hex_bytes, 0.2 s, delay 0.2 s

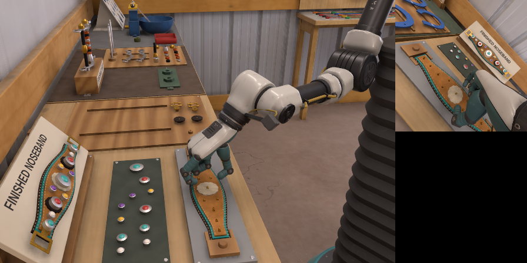R 18 471 673, -3 100 -1, -91 -3 -41, 32, tips 17 14 108, 17 78 108, 6 45 63, -10 42 56, -22 41 51. Base. Camera 498, 0 46 89, 100 0 0

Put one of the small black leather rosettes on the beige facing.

5E27067FE7FC807734B50800800800800800800800800800800800800800800800800800800
